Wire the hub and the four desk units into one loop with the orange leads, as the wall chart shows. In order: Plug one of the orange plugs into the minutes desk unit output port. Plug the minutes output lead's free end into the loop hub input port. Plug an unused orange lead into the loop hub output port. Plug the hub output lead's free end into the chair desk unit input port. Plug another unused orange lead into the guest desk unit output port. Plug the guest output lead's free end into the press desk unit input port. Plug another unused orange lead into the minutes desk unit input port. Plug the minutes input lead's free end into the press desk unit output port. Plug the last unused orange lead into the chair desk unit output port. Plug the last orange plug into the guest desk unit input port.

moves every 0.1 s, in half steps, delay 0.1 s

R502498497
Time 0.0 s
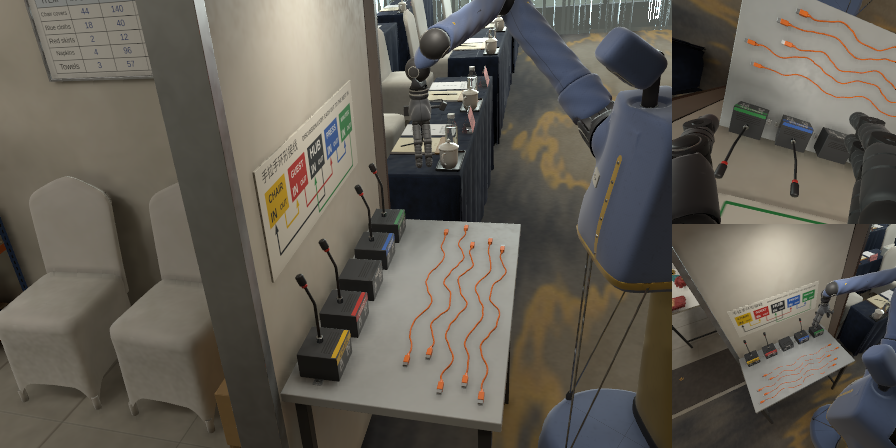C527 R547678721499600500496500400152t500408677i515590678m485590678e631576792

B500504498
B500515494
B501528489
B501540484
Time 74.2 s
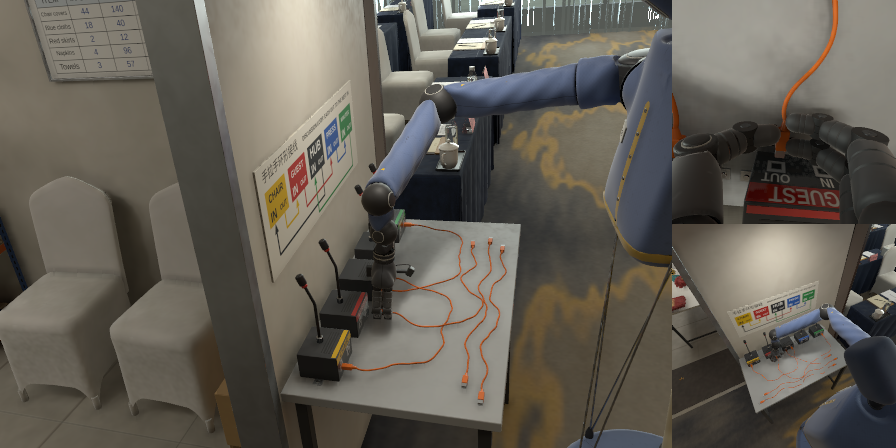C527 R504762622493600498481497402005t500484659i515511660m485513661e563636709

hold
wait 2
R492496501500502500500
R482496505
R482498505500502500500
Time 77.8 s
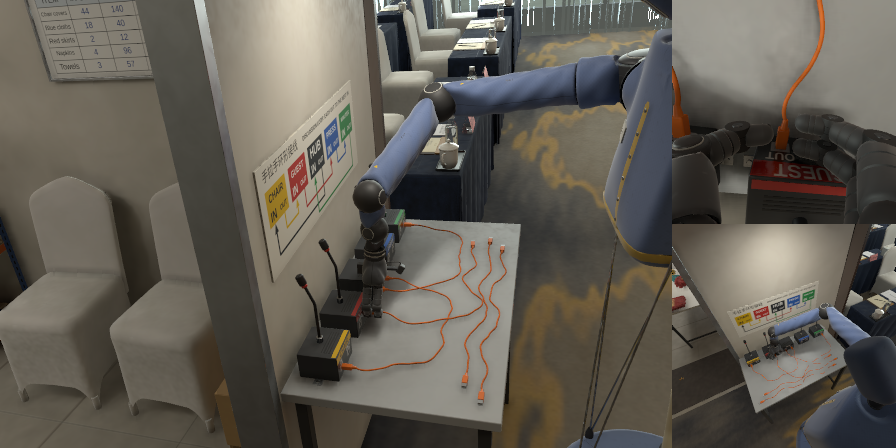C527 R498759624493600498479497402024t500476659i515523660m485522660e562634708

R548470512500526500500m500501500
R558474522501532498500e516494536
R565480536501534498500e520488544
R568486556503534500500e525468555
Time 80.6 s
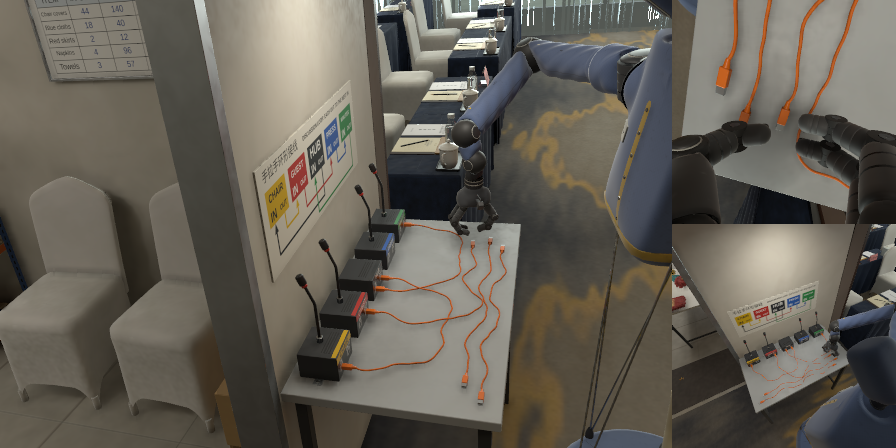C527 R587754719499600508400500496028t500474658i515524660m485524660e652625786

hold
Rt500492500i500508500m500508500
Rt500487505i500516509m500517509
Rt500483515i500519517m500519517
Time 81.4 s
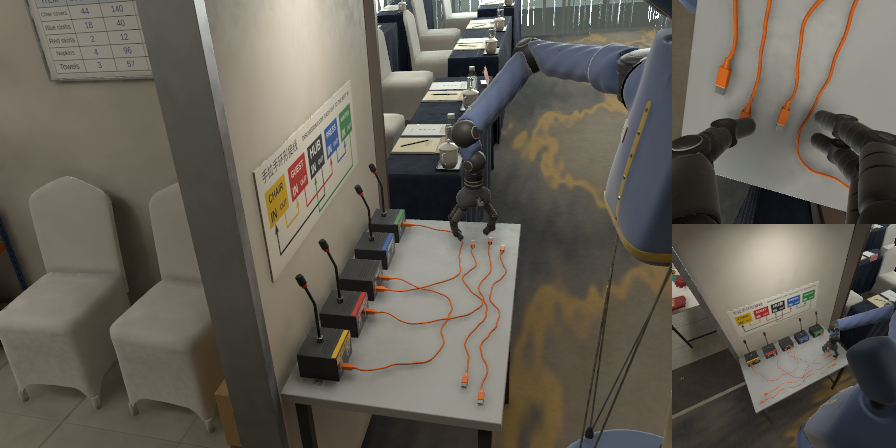C527 R587754719499600508400500496070t500453676i515546677m485546677e652625786

Rt500500499
Rt500500499
hold
R500498500499504502500
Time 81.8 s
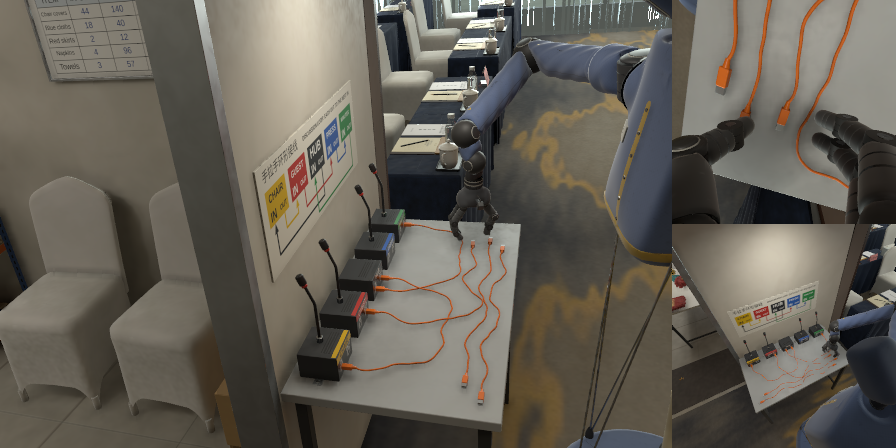C527 R587754719499600508400500496072t500452677i515547678m485547678e652625786

R498500503497510505500
R497502505494514508500
R495504507495518511500
R491506509494520513500
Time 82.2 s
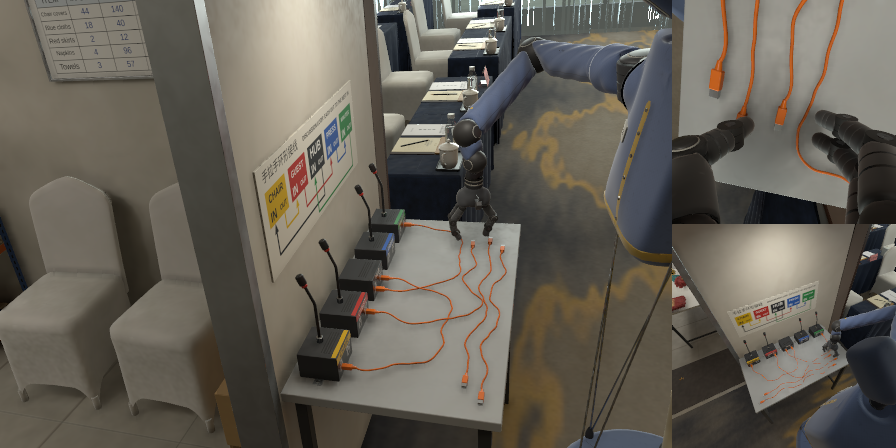C527 R587755720496600506400496505072t500452676i515547678m485547678e656626787

R493506507494520513500
R495510507495518511500
R495514504496512509500
R502516501498506506500e518502503
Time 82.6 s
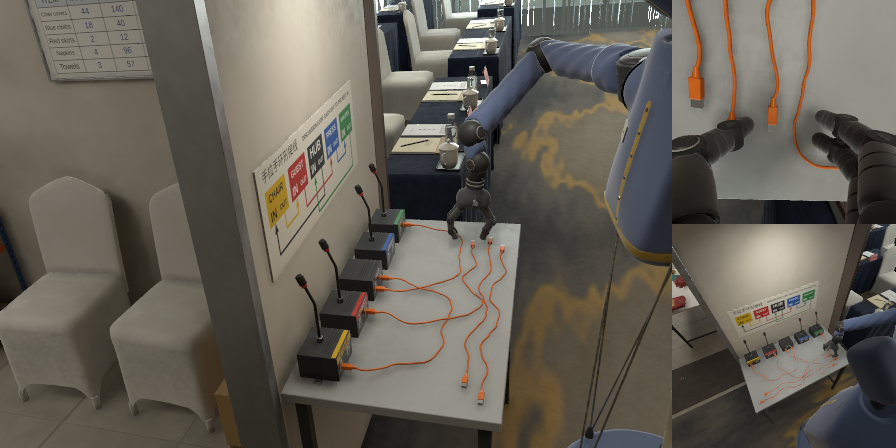C527 R585758722488599503403488519072t500452676i515547678m485547678e663627788

R514516498e513500502
R522510493
R531504490
R529496491498500499500
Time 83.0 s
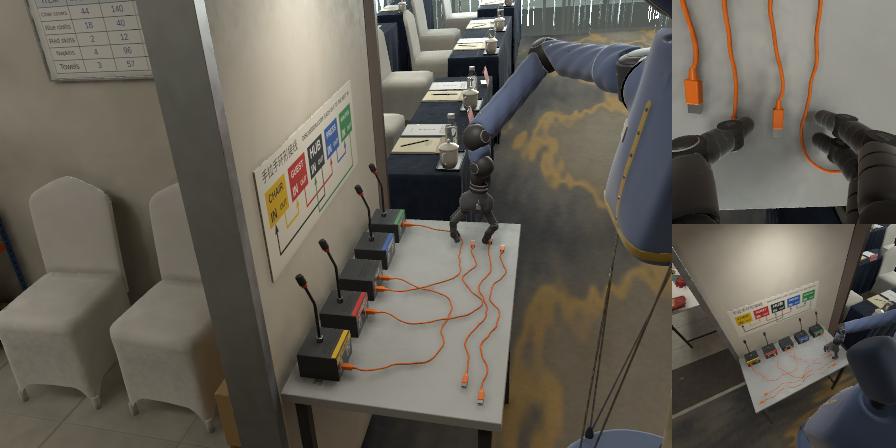C527 R588762722487599503403486521072t500452676i515547678m485547678e666627788

R518492495499502494500
R507492497499500492500
R497490498498500489500
R498490496498500489500
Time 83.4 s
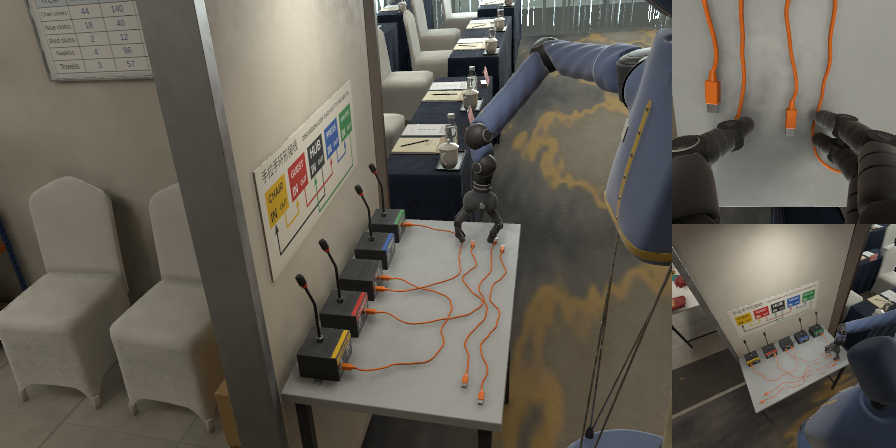C527 R591761721491600501403491521072t500452676i515547678m485547678e667627789

R504492491499500487500
R512494486499500487500
R514496483498500489500
R512498484498500489500
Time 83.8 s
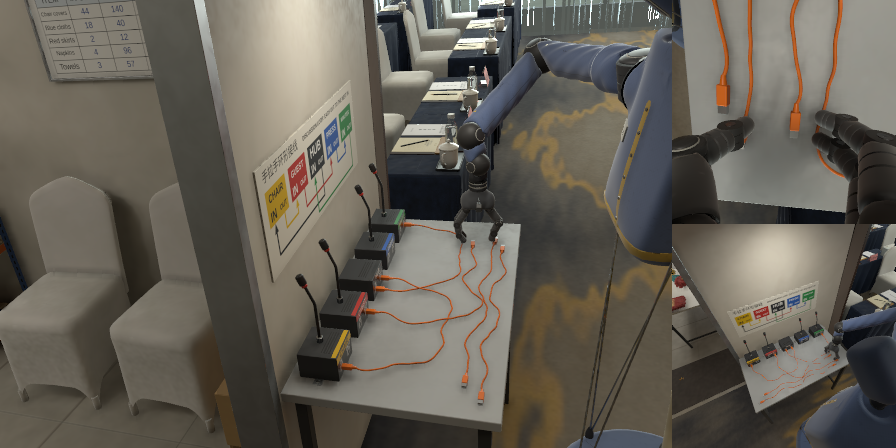C527 R592760719500600500402500522072t500452676i515547678m485547678e661627788

R510500485498500489500
R507502490499500487500
R501506496499500487500
R505506496497500490500
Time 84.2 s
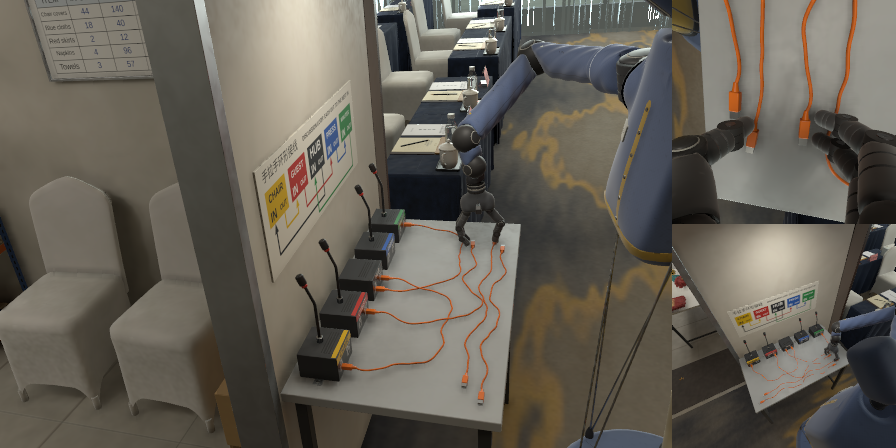C527 R594760716509600498403509521072t500452676i515547678m485547678e656628786

R522504493
R523494495501500498500
R510480497e503490502
R497480498502498501500t500506491i500491487m500491487e497486500
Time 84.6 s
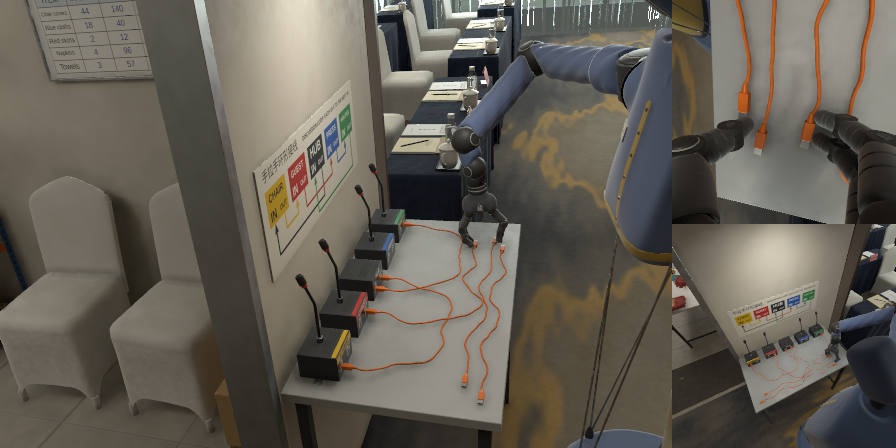C527 R597761716512599497403512521072t500452676i515547678m485547678e655628786

R491490499503496502500t500511486i500488482m500488482e497494500
R491496499505496503500t500511484i500489485m500489485
R491498499504496505500t500509490i500490493m500490493
R494498498504494505500i500491498m500490498
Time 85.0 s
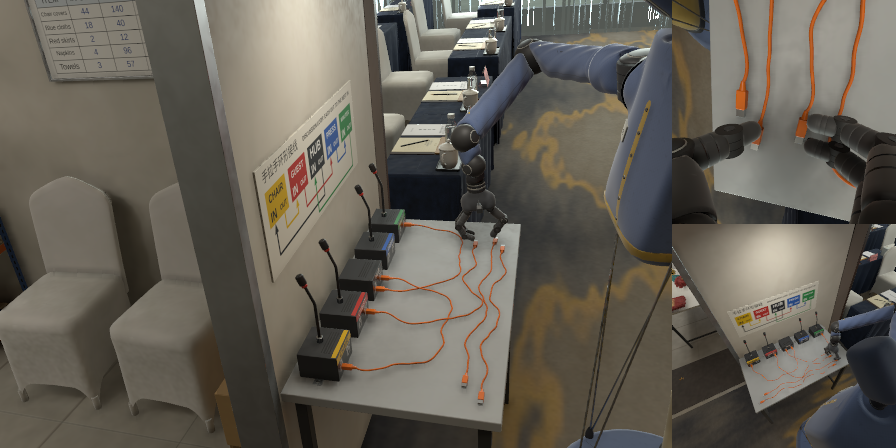C527 R595759716510600500402510519047t500464661i515533661m485533661e653626786

R494498498504494505500t500503499i500495500m500495500
R492498497505496503500t500503500i500496500m500496500
R491498499505496503500t500506500
R493498500502496504500t500502499i500495499m500495499
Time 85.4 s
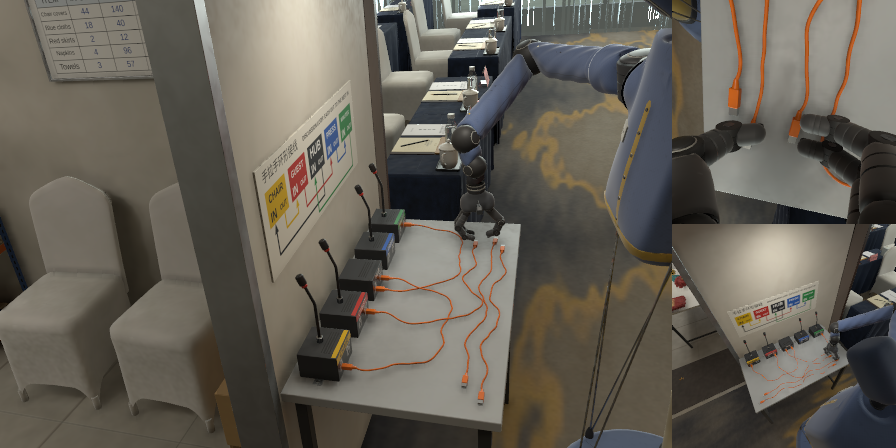C527 R593759716507600503401506516034t500469659i515526660m485526660e652627785

R494498498502494504500t500503500i500499500m500499500
R494496498504494505500t500503499i500497499m500497499
R493496500504496505500t500509496i500494497m500494497
R493498500504496505500t500501500i500501500m500501500
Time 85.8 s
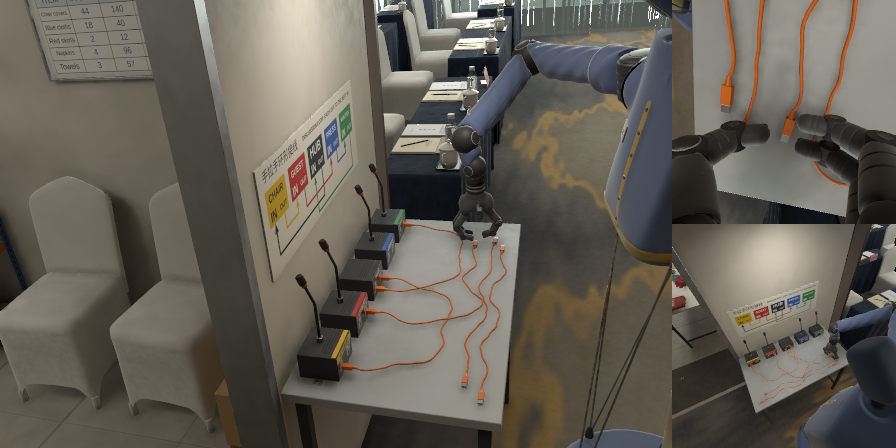C527 R591759717503600505401503512026t500474658i515523659m485523659e651627785

R494498498504496505500
R495498497i500504502
R500498497502498501500i500502501m500502501
R501496498
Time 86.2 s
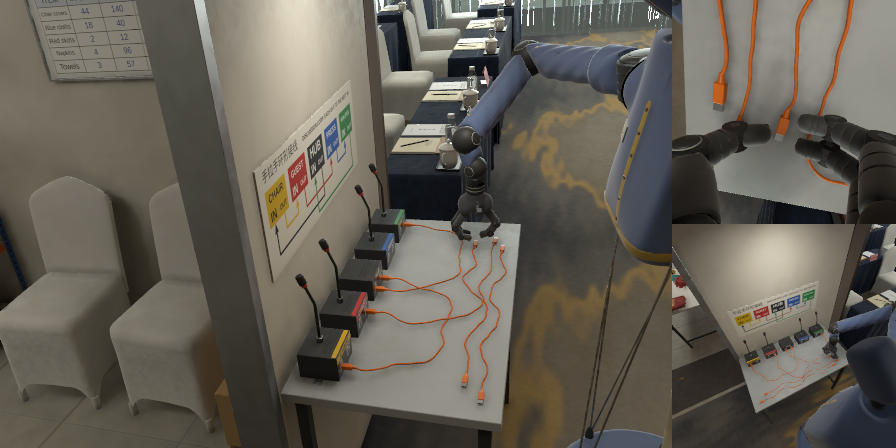C527 R589759717501600507400500510027t500474658i515524660m485524660e650627785

hold
hold
R500512497500504500500
R498526499500508500500
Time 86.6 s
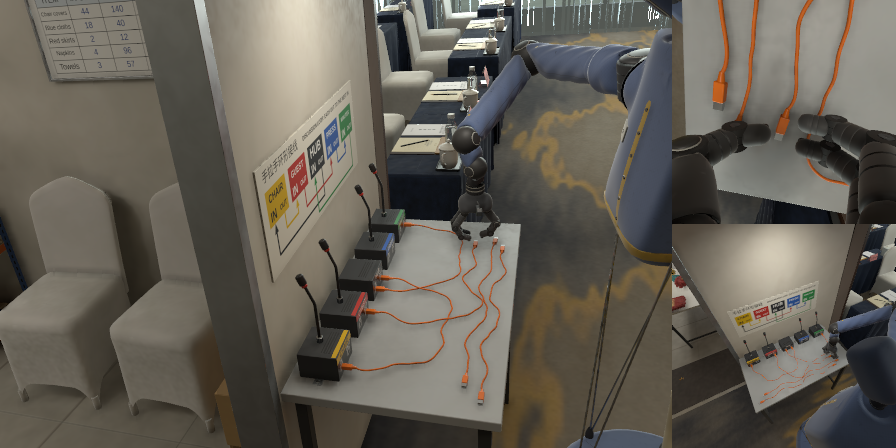C527 R589760717501600508400500509027t500474658i515524660m485524660e650627785

R498532499500508500500
R500528497
R502522497
R501514498
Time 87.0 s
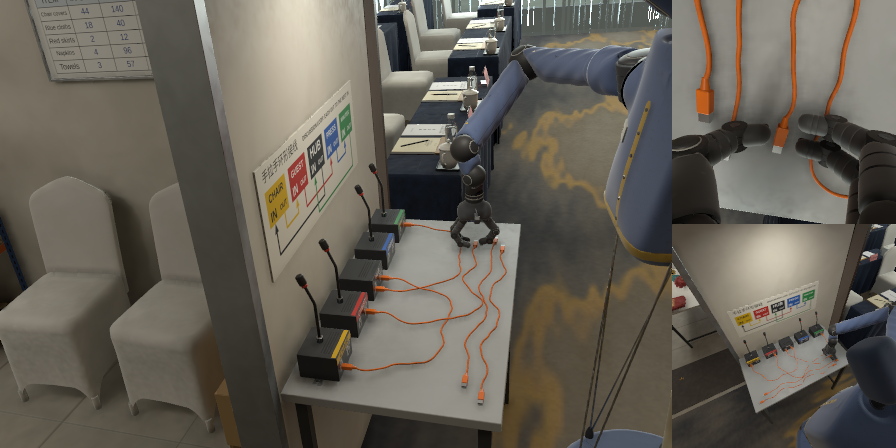C527 R589767717502600507401501514027t500474658i515524660m485524660e648631784

hold
hold
Rt500505500i500496500m500496500
Rt500506500i500495500m500495500
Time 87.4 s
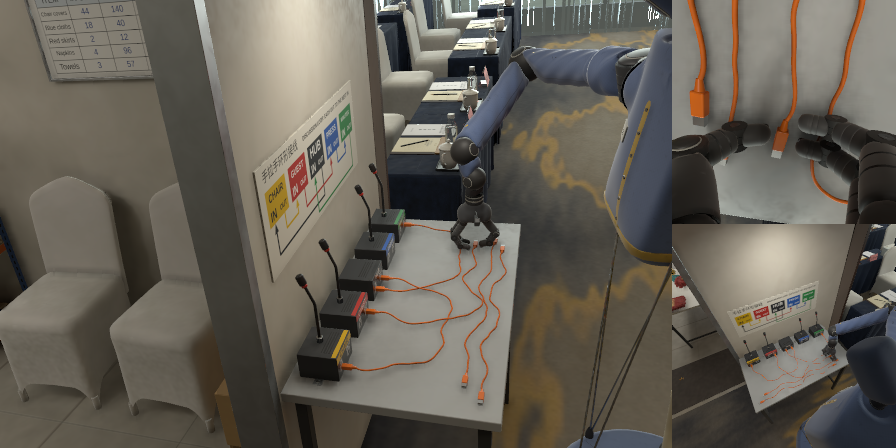C527 R589768717501600507401500514027t500474658i515524660m485524660e648632784

Rm500495500
Rt500503500i500495500m500495500
Rt500502500i500495500m500495500
Rt500502500i500495500m500495500
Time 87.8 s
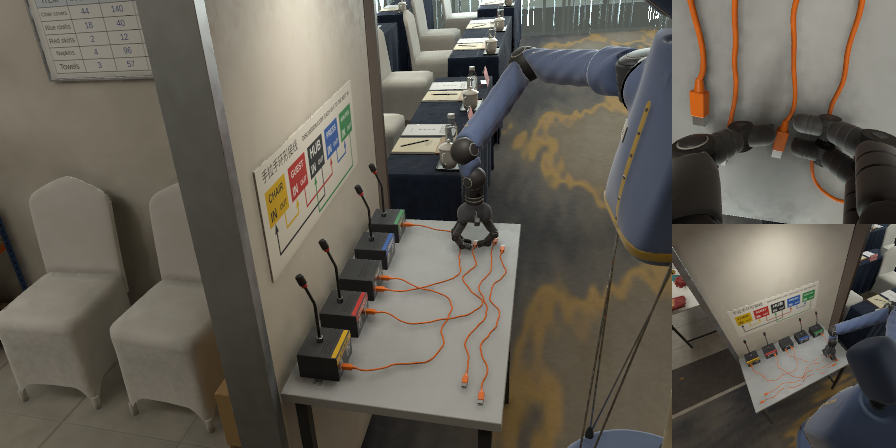C527 R589768717501600507401500514015t500480658i515518660m485518660e648632784

Rt500503500i500495500m500495500
Rt500504500i500495500m500495500
Rt500499500i500495500m500498500
Ri500495500m500500499
